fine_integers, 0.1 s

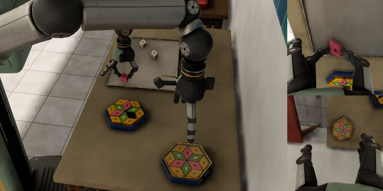R 630 -341 1092, 0 0 -100, 0 100 0, 126, tips 0 -75 145, 23 74 147, 0 74 147, -23 74 147. L 440 183 843, -2 1 -100, 98 -20 -2, 28, tips 0 24 145, 23 -89 139, 0 -21 146, -23 -93 137. Base. Camera 489 -1002 1741, 2 76 -65, 100 -3 0
63041,-34070,109153,-8,-31392,10,12610,0,-7532,14508,2303,7364,14674,0,7364,14673,-2303,7364,14673,43956,18343,84280,-24225,-19733,157,2777,0,2446,14453,2303,-8928,13938,0,-2101,14640,-2303,-9293,13720,0,0,0

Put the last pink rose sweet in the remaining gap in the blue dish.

62996,-34087,109183,-8,-31397,-10,12610,0,-7528,14510,2303,7360,14675,0,7360,14675,-2303,7360,14675,44058,17495,86705,-24122,-19997,149,1276,0,2078,14380,2303,-8717,14087,0,-1518,14465,-2303,-8974,13925,-5,-2,0
